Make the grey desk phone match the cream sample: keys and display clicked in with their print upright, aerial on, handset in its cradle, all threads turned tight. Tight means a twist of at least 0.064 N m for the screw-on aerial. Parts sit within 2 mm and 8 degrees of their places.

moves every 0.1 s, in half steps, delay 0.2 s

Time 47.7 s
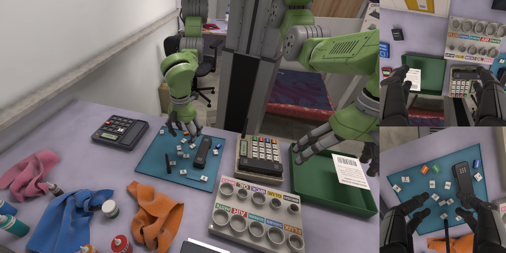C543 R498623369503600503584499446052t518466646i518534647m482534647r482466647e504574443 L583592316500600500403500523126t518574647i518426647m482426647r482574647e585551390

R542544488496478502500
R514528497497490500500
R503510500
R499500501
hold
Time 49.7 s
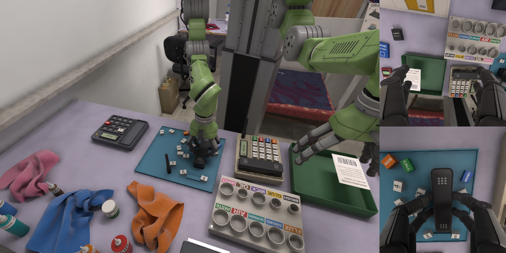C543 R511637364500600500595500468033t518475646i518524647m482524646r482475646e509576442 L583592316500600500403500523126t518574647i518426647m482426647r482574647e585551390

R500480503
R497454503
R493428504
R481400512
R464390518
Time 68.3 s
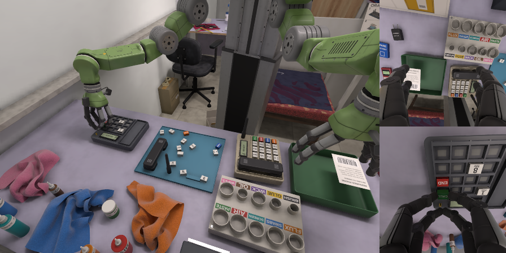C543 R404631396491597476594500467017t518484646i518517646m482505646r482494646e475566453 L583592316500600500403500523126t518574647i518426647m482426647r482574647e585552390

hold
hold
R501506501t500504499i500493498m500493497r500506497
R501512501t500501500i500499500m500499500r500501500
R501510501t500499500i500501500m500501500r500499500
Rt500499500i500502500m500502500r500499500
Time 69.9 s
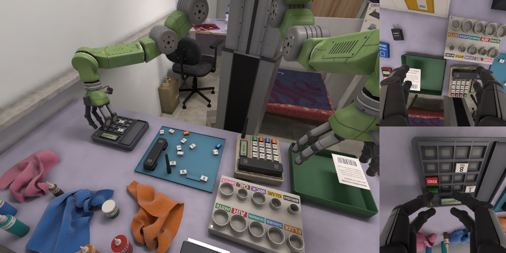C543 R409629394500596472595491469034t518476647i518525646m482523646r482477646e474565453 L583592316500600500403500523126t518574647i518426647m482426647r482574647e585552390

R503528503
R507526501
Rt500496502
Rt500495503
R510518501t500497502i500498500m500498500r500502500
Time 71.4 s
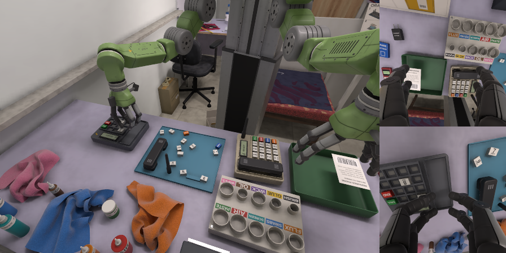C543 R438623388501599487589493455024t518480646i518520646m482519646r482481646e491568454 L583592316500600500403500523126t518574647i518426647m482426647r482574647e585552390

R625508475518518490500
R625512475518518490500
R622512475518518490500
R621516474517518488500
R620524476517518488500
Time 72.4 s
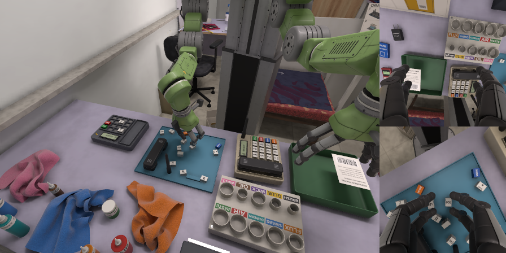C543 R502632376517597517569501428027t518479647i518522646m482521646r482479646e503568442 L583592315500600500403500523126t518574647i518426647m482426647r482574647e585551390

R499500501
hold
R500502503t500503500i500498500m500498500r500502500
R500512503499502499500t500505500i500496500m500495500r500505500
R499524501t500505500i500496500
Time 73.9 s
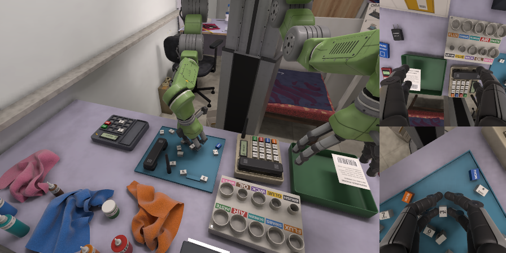C543 R505639375519597517567500426001t518494647i518511646m482516646r482485646e503570440 L583592316500600500403500523126t518574647i518426647m482426647r482574647e585551390

Ri500497500
R500498503t500505498i500495497m500495498r500505498
R500492503t500505498
R497482503500498500500
R480466506500488500500i500495498
R458454512500474500500
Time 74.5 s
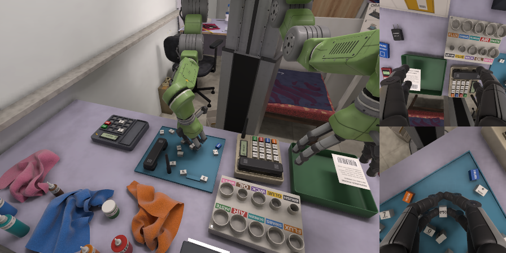C543 R505638375519597517567500426000t518496647i518508646m482515646r482486646e503570440 L583592316500600500403500523126t518574647i518426647m482426647r482574647e585551390

R424454522500454500500
R397464527500436500500
R383476530500426500500
R381482530500424500500t500503498i500495498
R379486532501422501500
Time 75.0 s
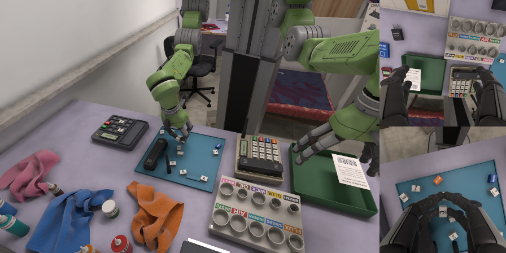C543 R487629379512597522589499455000t518496647i518509646m482515646r482486646e500564440 L583592316500600500403500523126t518574647i518426647m482426647r482574647e585551390

R378490533501422501500
R378492533500422503500
R379494534500424503500i500496498
R379496534500424503500t500503499e473484511 Le499502499
R379498534500422500500
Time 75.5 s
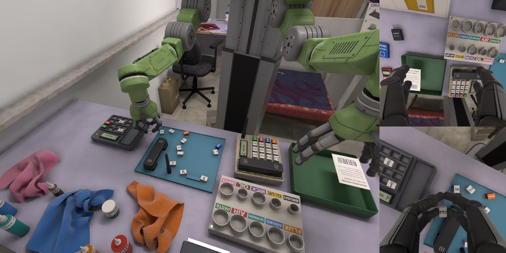C543 R456626386496597525598499520000t518496646i518508646m482515646r482486646e493559440 L583592316500600500403500523126t518574647i518426647m482426647r482574647e585551390

R378500533499422501500
R378502533499424501500t500502499
R378506533500424503500
R383512533500426503500
R413524525499442501500
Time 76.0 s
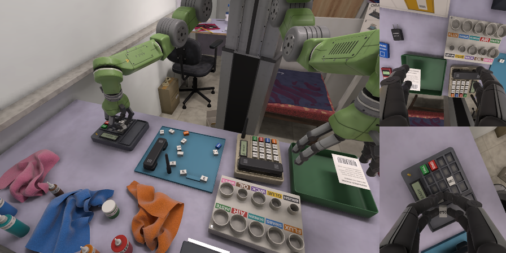C543 R425626394482597517565499576000t518496646i518509646m482515646r482486646e485556443 L583592316500600500403500523126t518574647i518426647m482426647r482574647e585552390

R444528516497464503500
R476522508499482501500
R493508504
R501500501
hold
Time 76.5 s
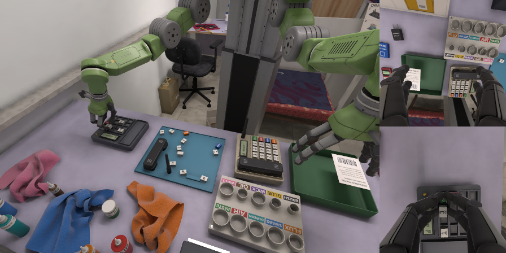C543 R408631398477597509533499594000t518496646i518509646m482515646r482486646e478557445 L583592316500600500403500523126t518574647i518426647m482426647r482574647e585552390

hold
R500502503
R500502506499502501500
hold
R500500503
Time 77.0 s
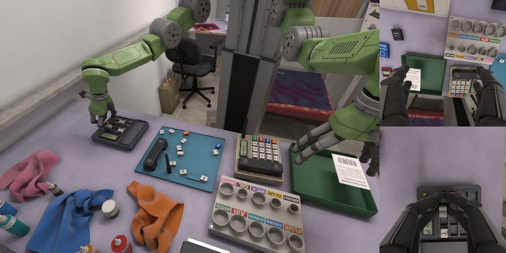C543 R409631398476597509533499594000t518496646i518509646m482515646r482486646e478557445 L583592316500600500403500523126t518574647i518426647m482426647r482574647e585552390

hold
hold
R501504501i500497499m500496499
R501510501t500496500i500501500m500499500r500501500
Rt500486500i500510500m500505500r500495500
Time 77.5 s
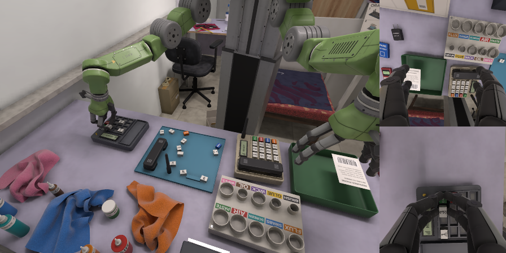C543 R408631398476597509534500594000t518496646i518509646m482515646r482486646e479557446 L583592316500600500403500523126t518574647i518426647m482426647r482574647e585552390

R500500503t500481501i500516501m500509501r500491501
R500488503t500484500m500509501r500491501
R500476500t500492500m500508501
R495476487490496505500i500503500m500503500
R492488476480494506500r500499500
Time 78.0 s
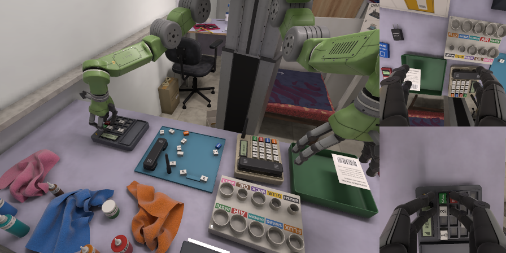C543 R408631398476597509534500594031t518476647i518523647m482522647r482477647e479558446 L583592316500600500403500523126t518574647i518426647m482426647r482574647e585552390

R494496480483496506500t500501500
R498506493
R500520500
R499530501
R503528503
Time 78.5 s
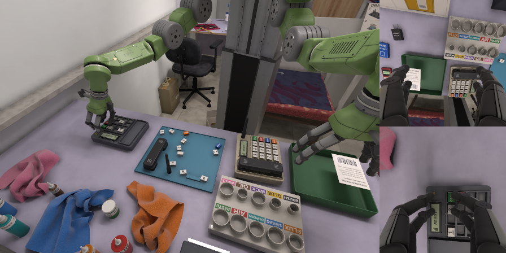C543 R407630394472596499531510595032t518476647i518524647m482524646r482476647e480559448 L583592316500600500403500523126t518574647i518426647m482426647r482574647e585552390

hold
Rm500501504
hold
R506518503
R516490507499504501500m500502505
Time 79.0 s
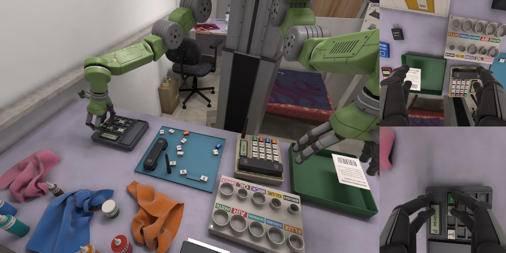C543 R407631394473596499531510595032t518476647i518524647m482523644r482476647e479559447 L583592316500600499403500523126t518574647i518426647m482426647r482574647e585552390

R536460512500510500500
R573454516500522500500m500504503
R611464520503534500500m500500499
R632486520504542498500m500499498
R633494516504544498500
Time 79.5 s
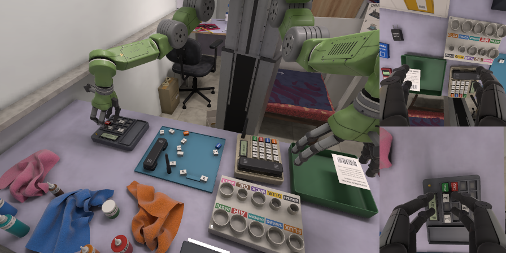C543 R417625396473596502540509591032t518476647i518524647m482526649r482476647e485559450 L583592315500600500403500523126t518574647i518426647m482426647r482574647e585552390

R633504511504544496500
R630508505504544496500m500500499
R632512501504544496500
R632512498504544496500
R633514496503544494500
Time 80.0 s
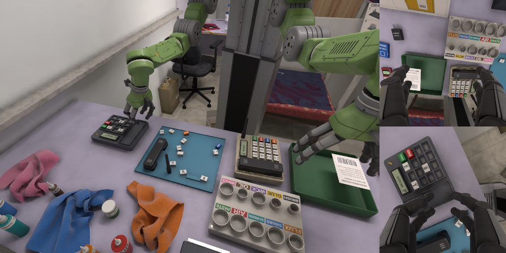C543 R450624400477596514571506570032t518476647i518524647m482524647r482476647e499561458 L583592316500600500403500523126t518574647i518426647m482426647r482574647e585552390

R633516494503544494500
R630524488503544494500
R621532485503542494500
R590538486503532494500
R556538490501522496500
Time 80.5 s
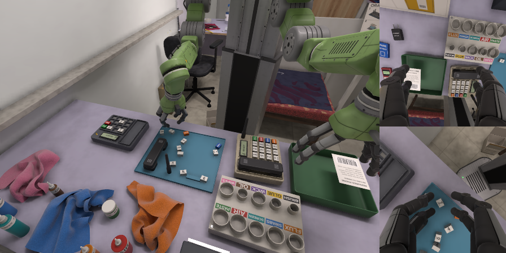C543 R484629398487596523592503539032t518476647i518524647m482524646r482476647e505563459 L583592316500600500403500523126t518574647i518426647m482426647r482574647e585552390

R525524494
hold
R501500501
R500500503499500499500
R500500503
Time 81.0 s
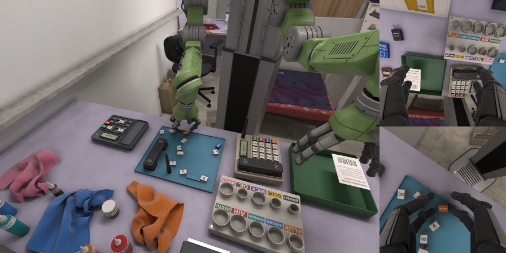C543 R494635395492596526596501527032t518476647i518524647m482524646r482476647e506566456 L583592316500600500403500523126t518574647i518426647m482426647r482574647e585552390

R500502503t500503500i500496500m500498500r500504500
R500512503499502499500t500505500i500494500m500495500r500506500
R500522503t500505500
R500518503t500505500i500494500m500495500r500506500
Rt500505500i500494500m500495500r500506500
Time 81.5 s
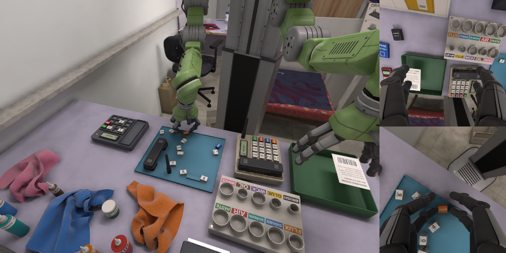C543 R494637396494597525597500526025t518480647i518520647m482521646r482480647e506567456 L583592316500600500403500523126t518574647i518426647m482426647r482574647e585552390

R500500503t500505500i500494500m500495500r500506500
R500500503t500505500i500494500m500501500r500501500
Rt500505500i500494500m500501500r500500499
Rt500505500i500494500
Rt500505500i500494500
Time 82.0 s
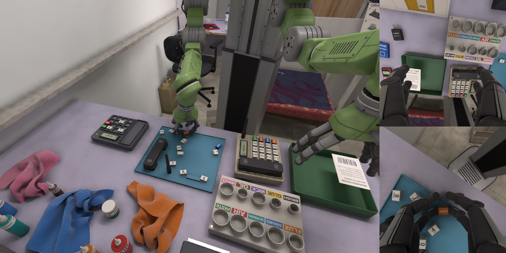C543 R494639396494597525597500526009t518488647i518512647m482519647r482483648e506568456 L583592316500600500403500523126t518574647i518426647m482426647r482574647e585552390

Rt500505500i500494500
Rt500501499i500497498m500497499r500503499
Rt500503497i500493496m500492497r500508497
Rt500503498i500495497m500493498r500507498
Rt500502499i500496498r500505498
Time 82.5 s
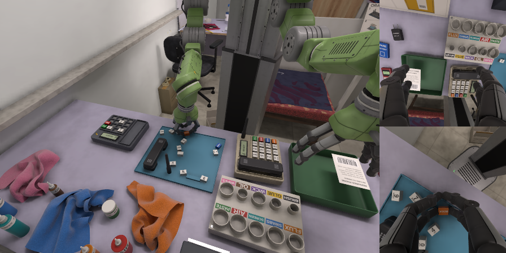C543 R494639396494597525597500526000t518492647i518506647m482519647r482483647e506568456 L583592316500600500403500523126t518574647i518426647m482426647r482574647e585552390

Rm500495499
hold
R500492503
R497482503500502500500
R482466508500504500500
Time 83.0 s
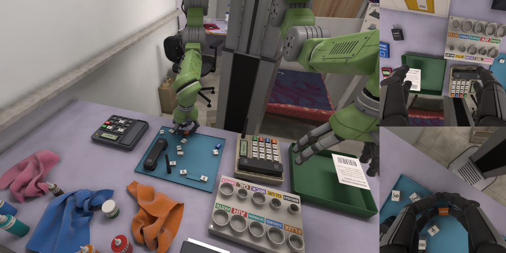C543 R494639396494597525597500526000t518492646i518505646m482519647r482484646e506568456 L583592316500600500403500523126t518574647i518426647m482426647r482574647e585552390

R459452514500508500500
R427452525500516500500
R399462534500522500500
R384476539500524500500
R381482539501524501500
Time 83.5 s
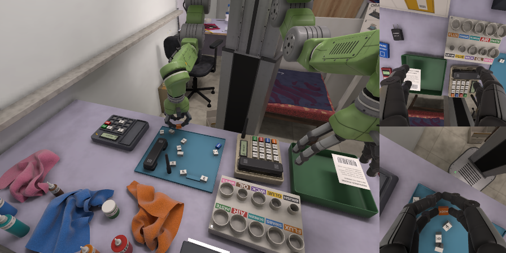C543 R484630399496597525598500518000t518492646i518505646m482519647r482484646e505565458 L583592316500600500403500523126t518574647i518426647m482426647r482574647e585552390

R379488540501526501500
R379490540501526501500
R379494540501524501500
R379496540500524503500
R378498539500524503500
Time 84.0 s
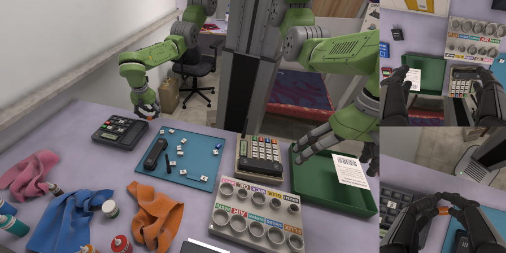C543 R453626408503597525600499495000t518492646i518505646m482519647r482484646e497562456 L583592316500600500403500523126t518574647i518426647m482426647r482574647e585552390

R379500540501524501500
R379506540501524501500
R385512537500524503500
R413522528500518503500
R447528518500512503500
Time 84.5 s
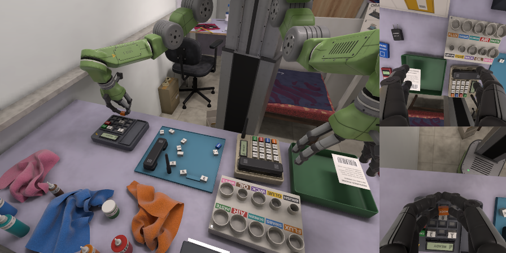C543 R423626418508596525597499474000t518492646i518505646m482519647r482484646e480560451 L583592316500600500403500523126t518574647i518426647m482426647r482574647e585552390

R479522508
R494508503
hold
hold
hold
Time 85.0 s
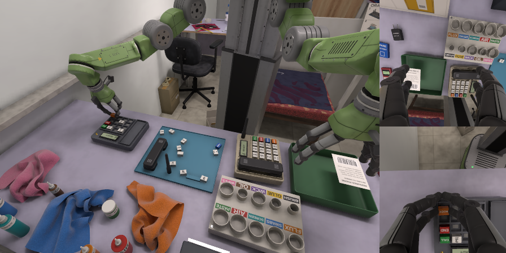C543 R413631421509597524594500467000t518492646i518505646m482519647r482484646e470559448 L583592316500600500403500523126t518574647i518426647m482426647r482574647e585552390

hold
hold
hold
hold
hold
hold
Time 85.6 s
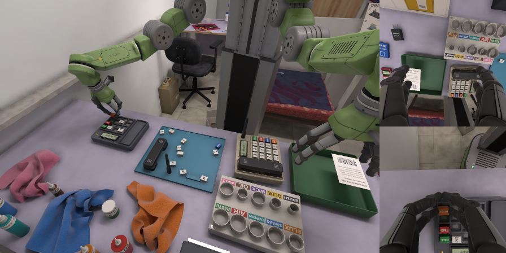C543 R413631421509597524594500467000t518492646i518505646m482519647r482484646e471559448 L583592316500600500403500523126t518574647i518426647m482426647r482574647e585552390

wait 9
R501506501500502500500t500501500i500499499r500504499
R503512500500506500500t500494500i500507500m500499499r500499500
R503510500t500486501i500515501m500504500r500494501
R501500501t500485500i500517501m500505500r500493500
R501486501t500490500m500505500r500494500
R504474501499500499500
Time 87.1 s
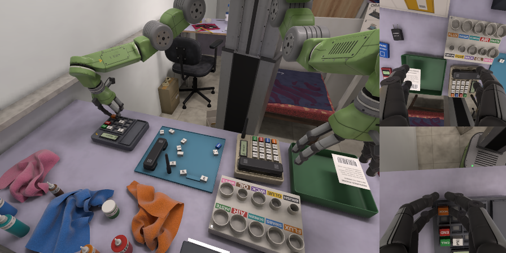C543 R413633420510596524593500464016t518483647i518515646m482520646r482481647e470560448 L583592316500600500403500523126t518574647i518426647m482426647r482574647e585552390

R520476497495502490500
R535488495492506482500
R530498495
R514506500498502493500
R503520500
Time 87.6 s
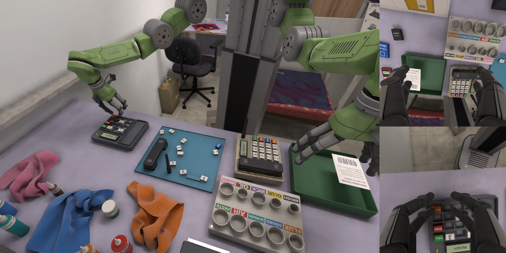C543 R418629420517596521592491462031t518476646i518524647m482524646r482476647e471559449 L583592316500600500403500523126t518574647i518426647m482426647r482574647e585552390

R501530501499500499500
R504526501
R507522501r500496503
Rr500494504
Rr500493505
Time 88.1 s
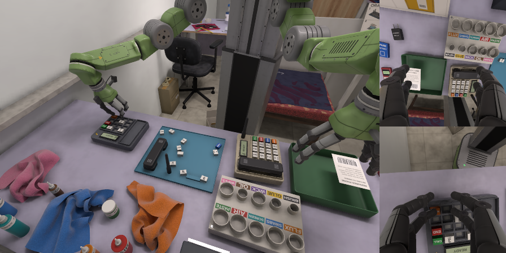C543 R418631420517597519592491462032t518476646i518524647m482524646r482480643e470559449 L583592316500600499403500523126t518574647i518426647m482426647r482574647e585552390

R508514500t500502500i500498499m500497500r500495504
R517486491i500496499m500497499r500496503
R532456478t500505499i500491498m500492498r500502501
R558452456t500508497i500487496m500488496r500511497
R589466441t500509497i500488496m500488496r500513496
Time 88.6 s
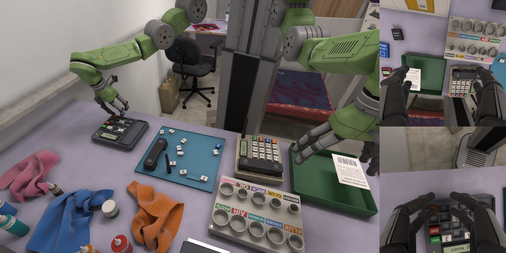C543 R420629418518596520592490462027t518478646i518521646m482522646r482477646e471559449 L583592316500600500403500523126t518574647i518426647m482426647r482574647e585552390

R610486436t500497501i500506502m500505502r500497502
R614494437
R616502439500504500500
R614508440501510501500
R616510445503514503500
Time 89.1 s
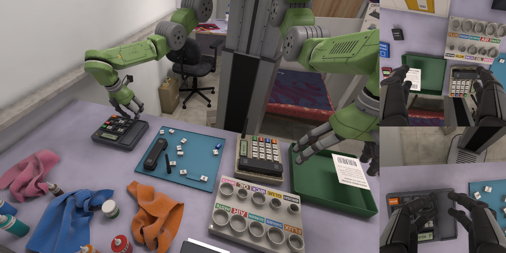C543 R443623403518596520592491462023t518480646i518519646m482519646r482480646e483560447 L583592316500600499403500523126t518574647i518426647m482426647r482574647e585552390

R617512449502518504500
R619514453502520504500
R621516457503520506500
R621524463503520506500
R614532467502518504500
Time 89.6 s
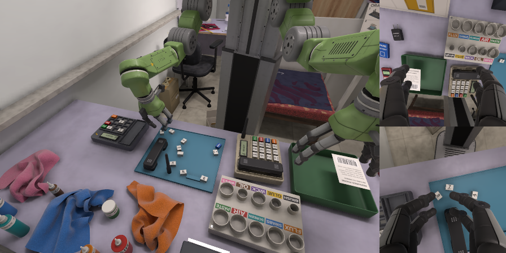C543 R473627389516597520586496450026t518479646i518521647m482521646r482479647e495566447 L583592316500600500403500523126t518574647i518426647m482426647r482574647e585552390

R586538479501514501500
R553536490500510500500
R524524498500506500500
hold
hold
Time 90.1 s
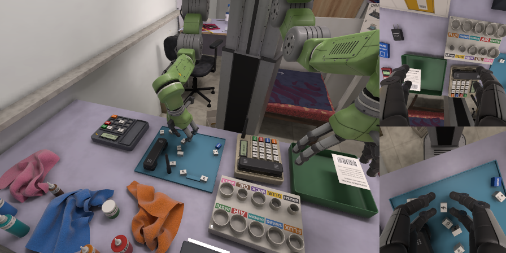C543 R495635383516597521579500439026t518479646i518521647m482521646r482479647e502571446 L583592316500600500403500523126t518574647i518426647m482426647r482574647e585552390

hold
hold
hold
R499514501500498500500t500504500i500495500m500495500r500505500
R497524503
R497520503t500504500i500495500r500505500
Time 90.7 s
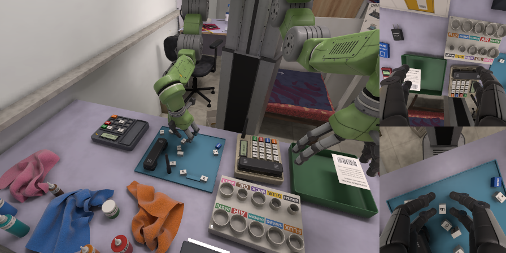C543 R495635383516597521579500439026t518479646i518521647m482521646r482479647e502572446 L583592316500600500403500523126t518574647i518426647m482426647r482574647e585552390

R499506501497498500500t500504500i500495500m500495500r500505500
Rt500504500i500495500m500495500r500505500
R500498503t500504500i500495500m500495500r500505500
R500500503500500500500t500504501i500495500m500500499r500501500
R500500503t500504500i500495500m500500499r500500499
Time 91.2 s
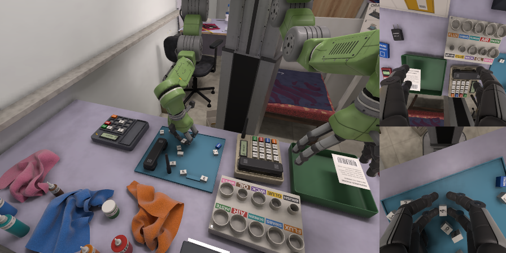C543 R495639383515597520580500440013t518485646i518514647m482515647r482485647e502572446 L583592316500600500403500523126t518574647i518426647m482426647r482574647e585552390

Rt500505500i500495500
Rt500505500i500495500
Rt500505500i500496500m500500501
Rt500501500i500498499m500498500r500502500
Rt500503497i500493496m500493497r500508497
